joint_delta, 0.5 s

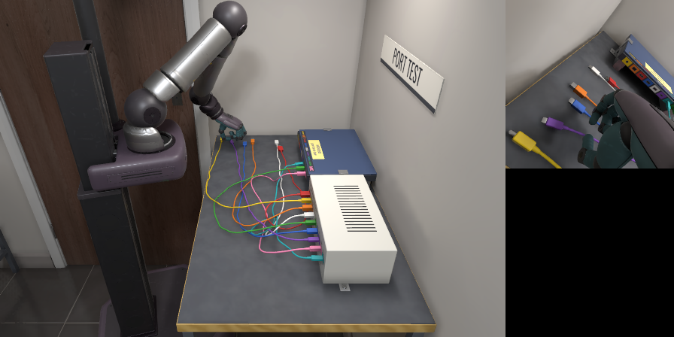R joints -18 53 44 122 75 -64 -33, 360 270 30, 1 0 -100, 98 -18 1, 7, tips 17 31 106, 18 63 108, 6 43 74, -10 40 66, -21 39 60. Torso joints 695. Base. Camera 104 -1018 710, 21 82 -52, 97 -26 -1

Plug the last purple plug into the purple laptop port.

R500501501499493512484501t500500500i500500500m500500500r500500499l500500500 B500500500
